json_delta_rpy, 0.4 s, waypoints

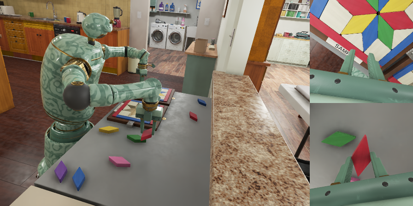R 487 -391 90, -1 -1 -100, 98 -21 0, 40. L 457 237 85, -1 -1 -100, 19 -98 1, 29. Base. Camera 434 -1143 592, 9 90 -43, 99 -6 8

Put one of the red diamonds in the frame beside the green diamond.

{"right": {"position": {"x": -17.1, "y": 148.1, "z": 1.5}, "rotation": {"roll": -1.8, "pitch": 1.4, "yaw": 16.8}, "grip": 0.00}, "left": {"position": {"x": 0.1, "y": 0.2, "z": 0.0}}, "base": {"forward": 0.0, "left": 0.1, "turn_left": 0.0}}
